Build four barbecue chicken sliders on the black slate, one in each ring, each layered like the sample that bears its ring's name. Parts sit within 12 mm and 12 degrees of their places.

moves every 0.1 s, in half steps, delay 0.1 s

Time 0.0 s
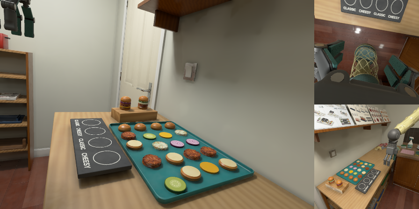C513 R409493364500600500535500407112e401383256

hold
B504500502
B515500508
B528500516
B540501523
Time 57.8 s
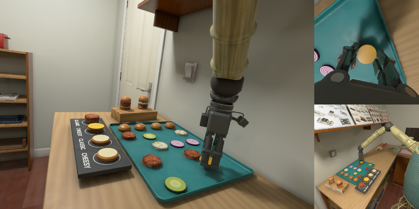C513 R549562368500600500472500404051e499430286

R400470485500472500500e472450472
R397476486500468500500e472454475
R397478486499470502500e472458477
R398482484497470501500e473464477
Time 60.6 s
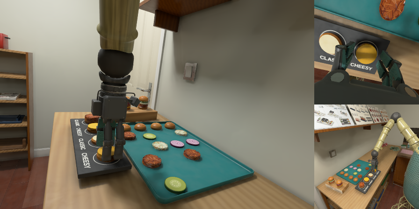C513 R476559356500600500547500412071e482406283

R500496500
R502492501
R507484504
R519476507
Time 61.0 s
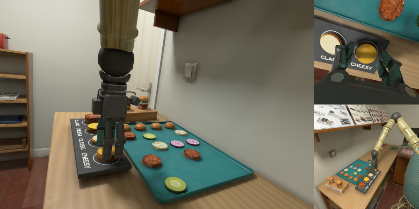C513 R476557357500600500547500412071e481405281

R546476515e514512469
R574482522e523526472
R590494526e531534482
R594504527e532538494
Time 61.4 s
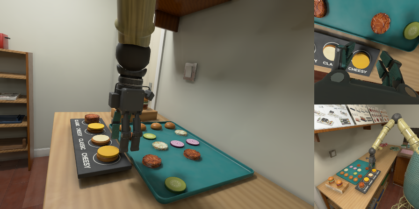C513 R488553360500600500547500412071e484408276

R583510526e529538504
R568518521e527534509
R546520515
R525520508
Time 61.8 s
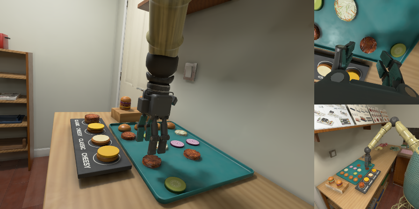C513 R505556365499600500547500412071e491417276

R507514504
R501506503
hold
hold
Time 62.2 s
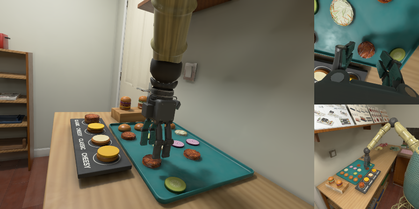C513 R507559366500600500547500412071e492419278

hold
R497508501
R497518501
R498530499
R500538500e512520513
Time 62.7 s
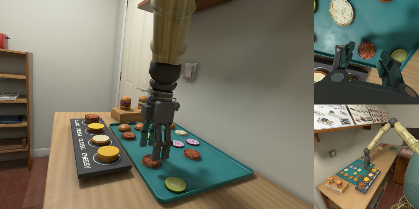C513 R507562366500600500547500412071e493420281

R500532500
R500520500
R498510499
R497504501
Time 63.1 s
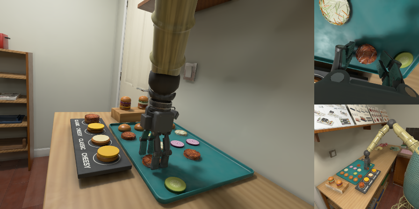C513 R507568365500600500547500412071e495423283

hold
hold
R500500500500500500478
hold
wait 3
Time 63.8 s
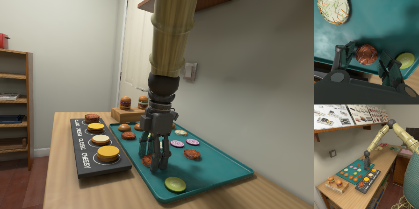C513 R507568365500600500547500412071e495423283

hold
hold
hold
R499498502
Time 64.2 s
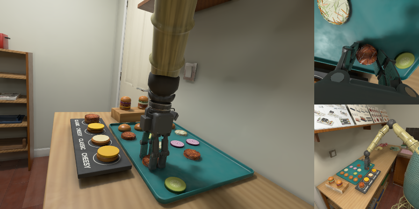C513 R507568366500600500547500412052e495423283

R499494502
R500482500
R498464499
R483444503e482470478
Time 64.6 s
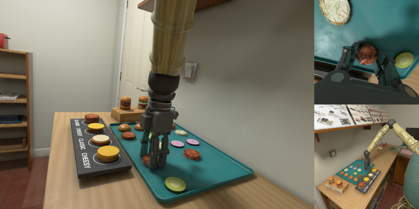C513 R507567366500600500547500412052e494422282

R459428510e471458481
R432432519e465452498
R410448526e462452517
R401468528e460456534
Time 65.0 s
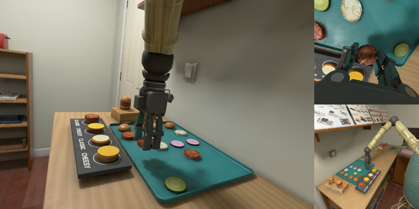C513 R496552368500600500547500412052e486411281

R395482530e462462544
R398492529e466470550
R403500527e466474554
R422508521e473482549
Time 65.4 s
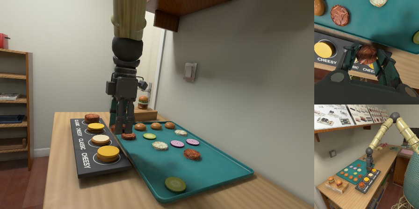C513 R474548375500600500547500412052e478403292

R447512516e484492537
R471512508e494500521
R489510504e500502509
R497504501e504502502
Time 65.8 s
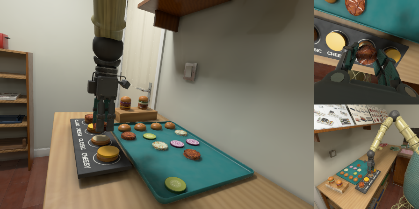C513 R464551377500600500547500412052e475402298

Re503502499
hold
hold
hold
R500512500
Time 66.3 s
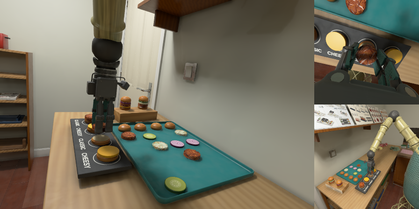C513 R464551377500600500547500412052e475403298

R500526500
R500534500
R501532503e506512523
R499520502e505510516
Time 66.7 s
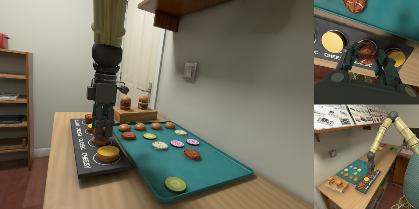C513 R464557377500600500547500412052e476405303

R500510500501500498519e501504507
Re499500502
R498500499
hold
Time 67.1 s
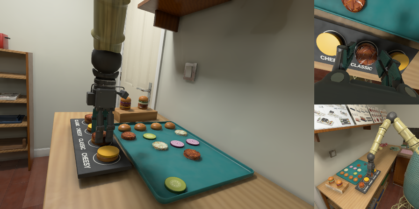C513 R464559377500600500547500412071e476406304

hold
R500496500
R500490500
R502478501
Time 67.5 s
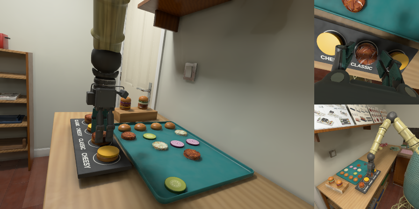C513 R464558377500600500547500412071e476405304

R511468505
R537466515
R567472523e531520466
R587484528e541534472
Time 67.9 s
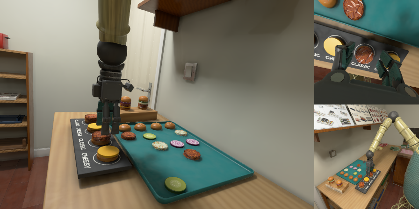C513 R469552379501600500547500412071e476404299

R596496533
R595502535
R593508534500500500500e535544502
R594514532e536550505
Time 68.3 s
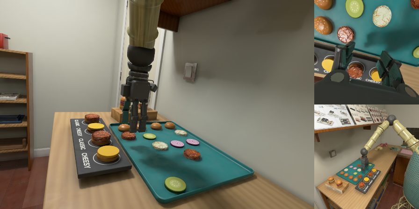C513 R490551387500600500548500412071e485412296

R594518532e533548510
R582522528e528544516
R566524525e522540518
R543524517
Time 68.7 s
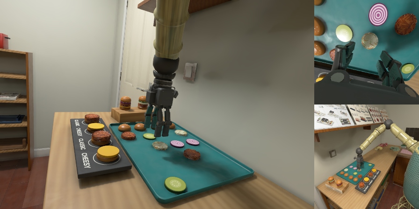C513 R511556393499600500547500412071e494425298

R524520510
R509512505
R503504504
R499502502
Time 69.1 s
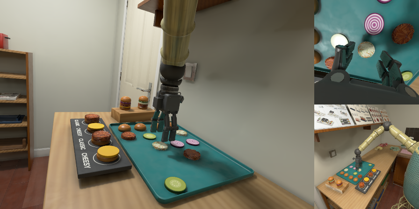C513 R514559395500600500547500412071e495428300

hold
hold
hold
R496506498
R495518497
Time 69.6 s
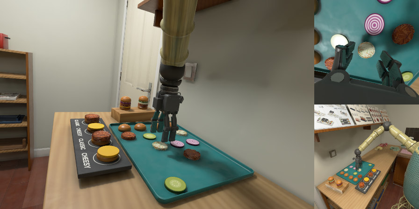C513 R514559395500600500547500412071e495428300

R496532498
R498538499
R500534500e509520509
R500522500
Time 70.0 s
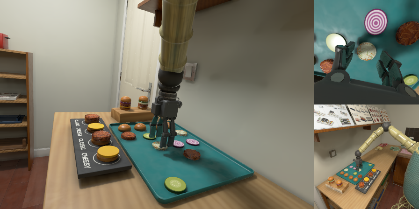C513 R513566394500600500547500412071e496432303

R500510500
R499504502
hold
R500500500500500500478
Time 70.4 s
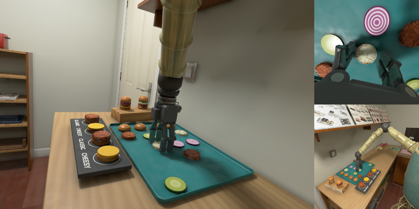C513 R513568394500600500547500412071e496433304

hold
hold
hold
hold
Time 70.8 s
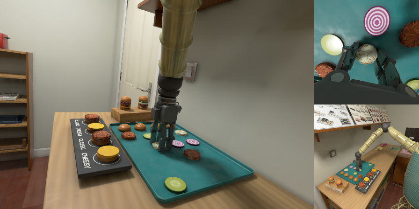C513 R513568394500600500547500412052e496433303

hold
R498498499
R498494499
R499484502
R499470502
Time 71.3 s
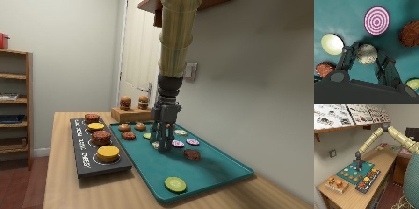C513 R513567394500600500547500412052e496432303

R478460507
R446456518e478466504
R421458527e470462519
R409466533e466462528
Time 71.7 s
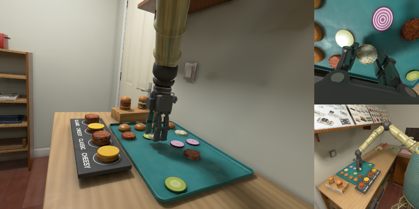C513 R504558397500600500547500412052e491424304

R405470533e465464534
R405474532e464466536
R405474533e463468537
R404478534e460472538
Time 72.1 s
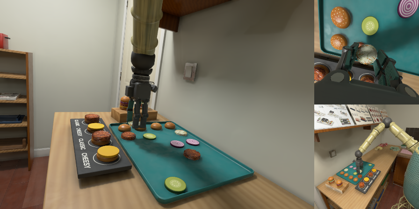C513 R486553404500600500547500412052e485418310

R404478534e458474539
R402480533e457476541
R402482533e456476543
R402486533e457480545
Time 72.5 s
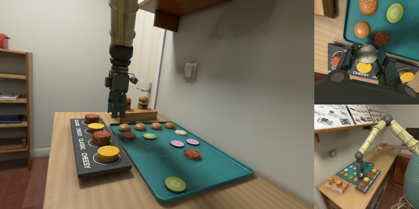C513 R464548411500600500547500412052e475412319

R409488533e458484544
R418492528e460488540
R433498522e468494533
R454504515e480498526
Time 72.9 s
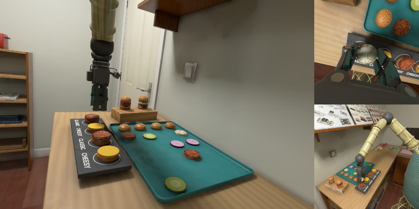C513 R446546418500600500547500412052e465408329

R475506510e490502515
R491506504e496502507
Re501502503
hold
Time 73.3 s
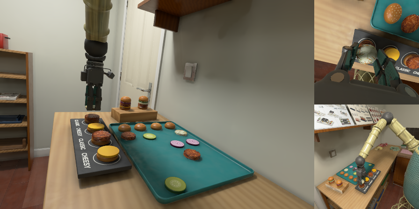C513 R441547420500600500547500412052e462408333

hold
hold
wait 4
R500514500
R500526500
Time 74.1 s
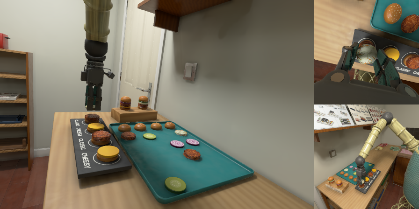C513 R441548419500600500547500412052e462408334

R500534500
R500532500e503516517
R500520500e504512511
R500508500500500500519e500504504
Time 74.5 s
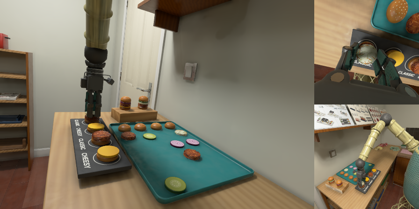C513 R441555419500600500547500412052e463411337

R500502500e499500502
hold
hold
hold
R498496499
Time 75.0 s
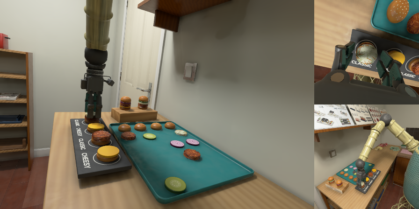C513 R441555419500600500547500412071e463411337

R501490498
R509478496
R522470493
R552470482e530494455
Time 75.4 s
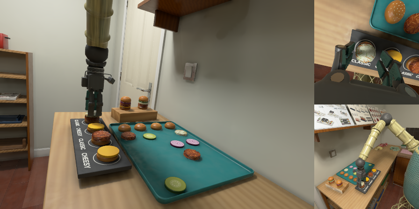C513 R443551419500600500547500412071e463409334

R582476472e546502440
R596484466500500500500e550508438
R599492465e549514439
R600496466e547516443
